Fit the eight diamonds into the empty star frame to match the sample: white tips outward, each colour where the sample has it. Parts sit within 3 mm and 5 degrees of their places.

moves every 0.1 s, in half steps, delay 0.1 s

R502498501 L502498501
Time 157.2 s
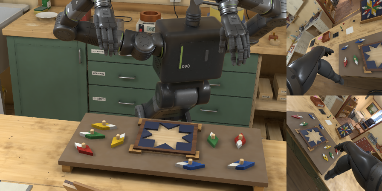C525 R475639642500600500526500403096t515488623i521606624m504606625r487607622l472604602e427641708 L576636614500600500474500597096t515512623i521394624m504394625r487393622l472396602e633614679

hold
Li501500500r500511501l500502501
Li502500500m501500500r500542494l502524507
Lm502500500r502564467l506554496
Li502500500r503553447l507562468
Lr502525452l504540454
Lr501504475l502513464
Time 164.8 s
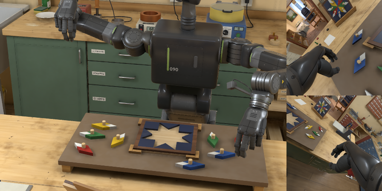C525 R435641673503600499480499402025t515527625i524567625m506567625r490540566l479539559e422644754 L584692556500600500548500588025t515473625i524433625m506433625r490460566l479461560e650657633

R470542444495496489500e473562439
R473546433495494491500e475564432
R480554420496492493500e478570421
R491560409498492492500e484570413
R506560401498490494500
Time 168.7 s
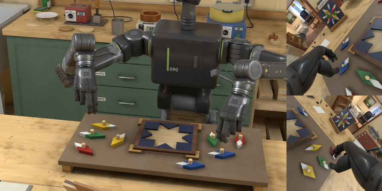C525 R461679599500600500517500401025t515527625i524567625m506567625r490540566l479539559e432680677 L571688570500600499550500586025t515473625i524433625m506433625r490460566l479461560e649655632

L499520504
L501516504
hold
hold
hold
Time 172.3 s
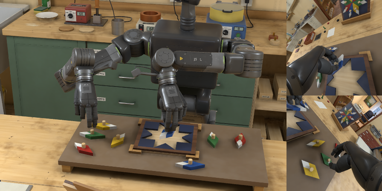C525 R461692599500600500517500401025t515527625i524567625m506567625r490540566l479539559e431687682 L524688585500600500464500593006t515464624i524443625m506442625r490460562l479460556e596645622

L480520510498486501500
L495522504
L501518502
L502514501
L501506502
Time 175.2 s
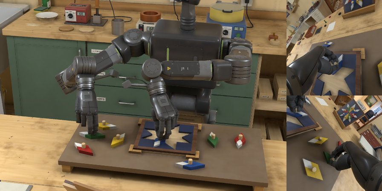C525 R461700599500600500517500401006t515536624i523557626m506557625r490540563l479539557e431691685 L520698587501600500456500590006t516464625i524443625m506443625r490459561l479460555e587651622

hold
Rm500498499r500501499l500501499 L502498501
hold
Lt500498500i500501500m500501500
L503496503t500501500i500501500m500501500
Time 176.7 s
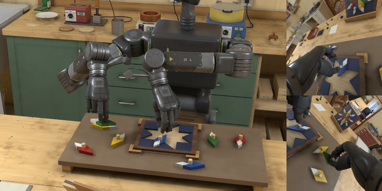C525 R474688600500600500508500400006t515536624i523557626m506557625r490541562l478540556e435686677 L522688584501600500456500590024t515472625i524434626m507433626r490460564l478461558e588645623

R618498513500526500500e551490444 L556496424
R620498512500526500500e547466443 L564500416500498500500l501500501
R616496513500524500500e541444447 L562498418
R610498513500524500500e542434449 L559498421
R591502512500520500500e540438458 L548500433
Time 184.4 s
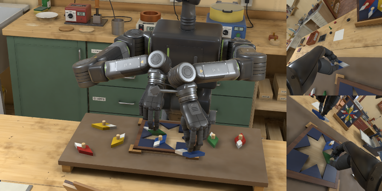C525 R516696604500600500474500403009t515535625i524559625m506560626r490541562l478540556e452670656 L542688557501600500461500592005t516463624i524443626m507443626r490459562l478460556e600646621

R483456507500490500500m500508500r500500502l500500502e477456513 L493498558500562500500
R461466511500480500500r500499503e449470535 L492498562501564502500
R427482520500464500500r500499503 L491498565501568502500
R402492527500450500500r500500502l500500501 L489498563502568499500
R382500533500442500500r500500501e400534611 L488498561502568499500
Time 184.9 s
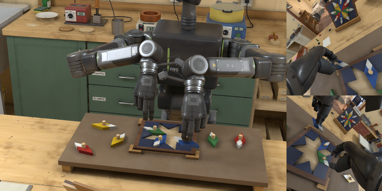C525 R509688606500600500488500401024t515527625i524567625m506567626r490540565l478540558e443663663 L540687571500600499513501599005t516463624i524443626m507443626r490459562l478460556e618647622

R376498532500438500500r500500501 L490498561502568499500
R380498531500438500500l501499501 L492498562501566502500
R390498529500442500500 L493500564501568502500e538514508
R415504522500454500500 L492498562502568501500
R442510514500468500500 L492496560502568499500t501496499i499503499
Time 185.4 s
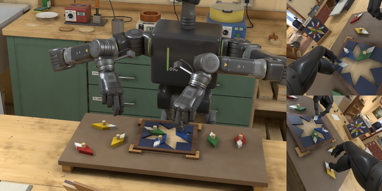C525 R478688613500600500540500408025t515527625i524567625m506567626r490540566l479539559e422669691 L537688587500600499567500574005t516463624i524443626m507443626r490459562l478460556e630652624

R473514508500484500500 L494498560502568499500
R491518505 L494500562501566502500
R501514502 L494500560501564502500
R502510501 L495500555502560499500
R502504501 L495504541502546499500
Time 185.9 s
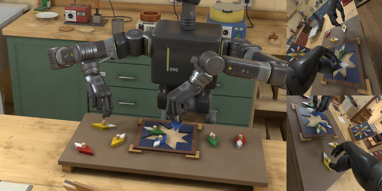C525 R470692615500600500552500415025t515527625i524567625m506567626r490540566l479539559e420671698 L535688602500600499597500523006t516464624i524443626m507443626r490459562l478460556e633657624

L497512528502530499500
L500520515500516500500e498510499
L502522508
L503518503
R503498503500498500500 L502514501
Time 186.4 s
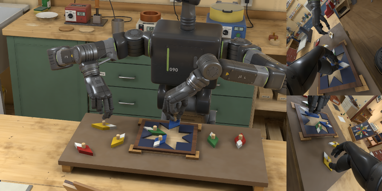C525 R470692615500600500552500415025t515527625i524567625m506567626r490540566l479539559e420672698 L534691608500600500600500498006t516464624i524443626m507443626r490459562l478460556e631660623

hold
hold
hold
Lt500496499
hold
hold
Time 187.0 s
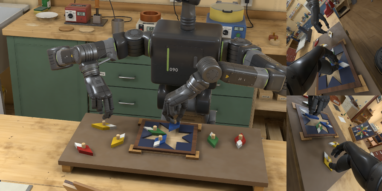C525 R470693615500600500553500415025t515527625i524567625m506567626r490540566l479539559e420672698 L534693608500600500600500498006t516464624i524443626m507443626r490459562l478460556e631661624

L504498501
hold
hold
hold
R502506499 L502504501500502500500
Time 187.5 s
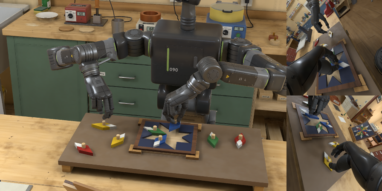C525 R470693615500600500553500415025t515527625i524567625m506567626r490540566l479539559e420672698 L534693608500600500600500499006t516464624i524443626m507443626r490459562l478460556e632661624

R502514499t500505500i500497500m500497500 L502510499
R502524501t500507500i500494500m500494500 L498510494
R502528501 L495504491
R502524501t500506500i500494500m500494500 L495502491
R502516501t500506500i500494500m500494500 L496502493
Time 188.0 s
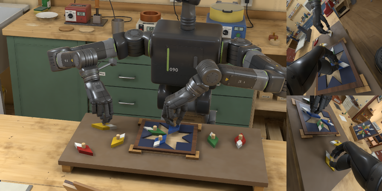C525 R470698615500600500553500415013t515533625i524562626m506561626r490540566l479539559e420673699 L533695607500600500600500498006t516464624i524443626m507443626r490459562l478460556e631662623

R502508501t500506500i500494500m500494500 L498504494
Rt500506500i499494500m500494500 L502506499
Rt500504498i499498499m500498499 L505508505
Rt500506497r500500498l500500499 L507506509
R501500502r500500497l500500498 L507504509
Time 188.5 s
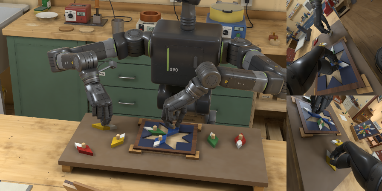C525 R470700615500600500553500415005t515536625i524557626m506557626r490540566l479539559e420674699 L533697606500600500600500498006t516464624i524443626m507443626r490459562l478460556e630663623

Rt500505498i499498499l500500497 L506502507
Rr500500497 L505500505
hold
L503498503
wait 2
R502484501 L502498501t500498500i500501500m500501500
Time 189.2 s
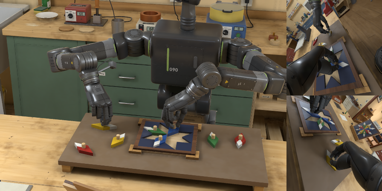C525 R470700615500600500553500415005t515537624i524558626m506557626r490540562l479539556e420674699 L534698607500600500600500498006t516464624i524443626m507443626r490459562l478460556e631664623

R502470501 L502496501t500499500i500501500m500501500
R504454501 Lt500501500i500499500m500499500
R508448500501502502500 L502494501t500502500i500498500m500498500
R519452493501510502500 L502486501t500503500i500497500m500497500
R535462484500520500500e511480466 L502476501t500499500i500501500m500501500
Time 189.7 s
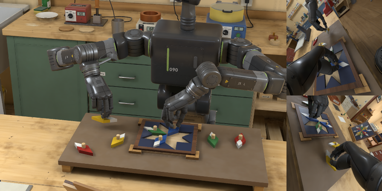C525 R471691615500600500552500415005t515537624i524558626m506557626r490540562l479539556e420672697 L534697607501600500600499498009t516466625i524441626m507442626r490459562l478460556e631664623

R561478473500534500500 L502466501t500504500i500496500m500495500
R584490460498548501500 L506458498t500507500i500493500m500492500r500500502l500500502
R601498451498558501500 L522460496r500501503
R608498447498562501500 L541470491e528486511
R610496449500564500500 L570482485501498502500m500499499r500500502l500500502e553494520
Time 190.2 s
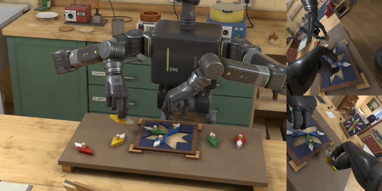C525 R489688605500600500516500401005t515537624i524558626m506557626r490540562l479539556e428668680 L536689606501600500600499498023t515472625i524434626m507433626r490460564l478460557e631660624

R608496449500564500500 L596492479r500500502e571504530
R608500449498564501500 L616498476500496500500e579512538
R606498448498562501500 L620498475l501501501e579510544
R604500450500560500500e639466424 L624498474500496500500e576510547
R594500457500556500500e630448445 L621498473502496499500e567508548
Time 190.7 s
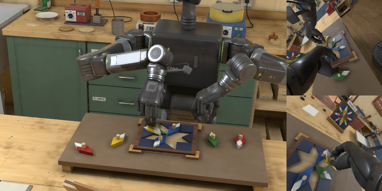C525 R517688591500600500461500408005t515537624i524558626m506557626r490540562l479539556e456663654 L562688600500600500600500500025t515473625i524433626m507433625r490460566l478461559e649661632

R570506468499544502500t500504499i500497499m500497498r500501499l500501499e603450467 L615498474
R544512479498528501500e570466483 L602498478499498498500
R520520488498514501500e534484495 L579504484
R505520496499506498500e514494498 L551510490499498498500
R498518501 L526514495
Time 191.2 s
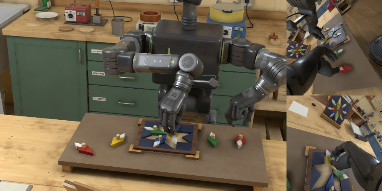C525 R531692584499600500437500423005t515537624i524557625m506557625r490541561l478540555e479653646 L590689594500600500600500503025t515473625i524433626m507433625r490460566l479461560e665663644

R497514503 L508518500
R499506502 L500514500
L499510502
L499504502
hold
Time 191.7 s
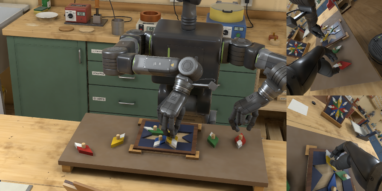C525 R531694584500600500437500423005t515537624i524557625m506557625r490541561l478540555e479654645 L591692593500600500600500503025t515473625i524433626m507433625r490460566l479461560e665664645

hold
hold
hold
R497498503 L497496503
R495498504 L495496504
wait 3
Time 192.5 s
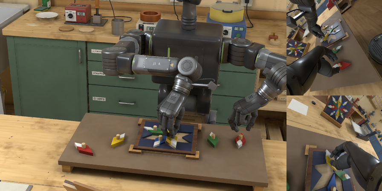C525 R530694584500600500437500423005t515537624i524557625m506557625r490541561l478540555e479654646 L590692593500600500600500503025t515473625i524433626m507433625r490460566l479461560e665664645

R498504501 L499506502
R499510502 L499514502t500496499i499505499m500502500
R496510507 L497524503t500494499i499507499m500504500
R495504512 L497526503t500494500
R494500514498500501500 L499524504i500505500m500504500
R496500516m500498500 L499516502t500497500i500504500m500504500
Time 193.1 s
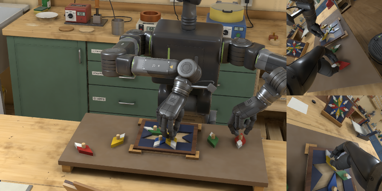C525 R530696585500600500437500422005t515537624i524557625m506557625r490541561l478540555e478655646 L590697593500600500600500503016t515469624i523439625m507436625r490460566l479461560e666666645

R497502511 L499508502t500496500i500504500m500504500
R499506504 L499502502t500495500i500505500m500505500
R499508498 Lt499500500i500505500m500505500
R500508494 Li500499500m500502500
R500504494 Lt500495498i500501499r500500499l500500499
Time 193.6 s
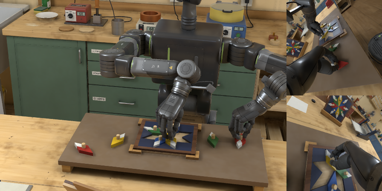C525 R530697586500600500437499422005t515537624i524557625m506557626r490541561l478540555e477656646 L590700594500600500600500503007t515465625i524445626m507442625r490460566l479461560e666667646

R501500496 Lr500500497l500500498
R499500498 Lt501493499
Lt500496499m499501499r500500497l501499498
Li499502500m499502499r500499498l501499498
hold
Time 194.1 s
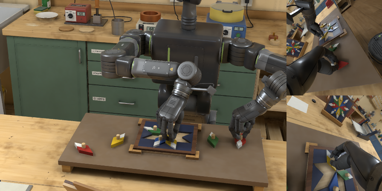C525 R530698585500600500437499422005t515536625i524556625m506556626r490541561l478540555e478657646 L590700594500600500600500503006t515464624i524444625m507441626r490460563l479461557e666667646

hold
R499498502t501503500i500499500m500499500 L499486502
Rt500501500i500501500m500501500 L499472502
R497496503t500499500 L498454501
R497494503t500498500i500502500m500502500 L496446501500496500500
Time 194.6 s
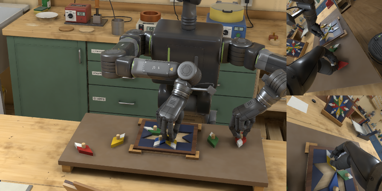C525 R530698585500600500437499422006t515536625i524557625m506557626r490541561l478540555e478657646 L590697594500600500600500503006t515464624i523445626m506442625r490459562l479460556e666666646

R499486502t500498500i500503500m500503500 L488450503500488500500
R499476504t500501500i500499500m500499500 L479462506500478500500
R499462504t500496500i500504500m500505500e504474501 L467478507500462500500
R494456502t500493499i500507500m500508500r500500502l500500502e501460504 L455490510500448500500e503484503
R479458500r500499503l501499503e490456509 L445496511500436500500
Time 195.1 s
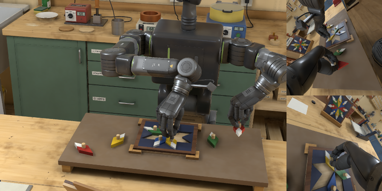C525 R530693585500600500437499422012t515533625i524560625m506560626r490541561l478540555e478652646 L585688594500600500597500524006t515464624i523445626m506442625r490459562l479460556e665662645

R458468497i500505500e474472511 L443496510500432500500
R426482494500498500500t500498500r500500502l500499502e445488519 L439498511500430500500
R397494489500496500500r500500502l500500502e428500524 L438498509498430501500
R380496486500496500500e416506534 L438496509498428501500
R372498488500496500500e417510538 L441498510500428500500
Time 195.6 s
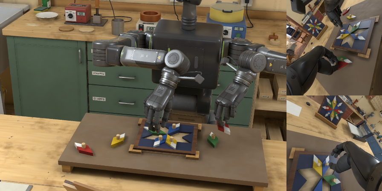C525 R516688583499600500438499422025t515527624i524566625m506567626r490540565l479539559e467648650 L572688596500600500571499570006t515464624i523445626m506442625r490459562l479460556e660657640

R372496488500496500500e424506540 L441496512500430500500
R372498488500496500500e427514543 L443498510500430500500
R372498486e437520541 L443498510498430501500
R372498486500496500500 L441496510498430501500
R378498488 L441496510500430500500e382468464
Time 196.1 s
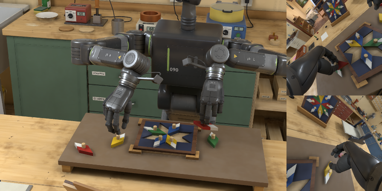C525 R480688579500600500441500419025t515527624i524566625m506567626r490540566l479539560e445652663 L556688598500600500510500599006t515464624i523445626m506442625r490459562l479460556e634649626

R389498489498496501500 L441498510500430500500e380446479
R415502493 L447500511500434500500e387428496
R443508495 L451498510500438500500e397426510
R472514497 L464504506500452500500e416446513
R492518500 L476512505500468500500e443470510
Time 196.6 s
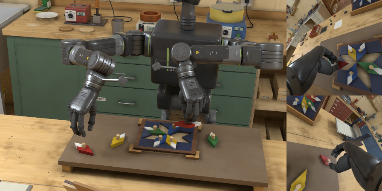C525 R458689577500600500443500418025t515527624i524566625m506567626r490540566l479539560e438654668 L543688600500600500458500591006t515464624i523445626m506442625r490459562l479460556e611636624

R502512499 L490518503500484500500e467482507
R505510503500500500500 L499522502500494500500e484496502
R504504501 L502518501e498504499
L502514501e501506498
R502496501
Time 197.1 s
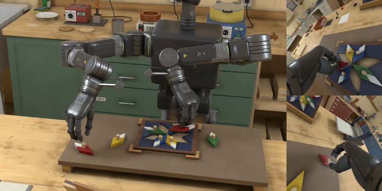C525 R456693576500600500443500418025t515527624i524566625m506567626r490540566l479539560e438656669 L539692600501600500444500583006t515464624i523445626m506442625r490459562l479460556e603632626

hold
hold
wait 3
R504496501 L504498501
R506496500 L506500500
R507496502
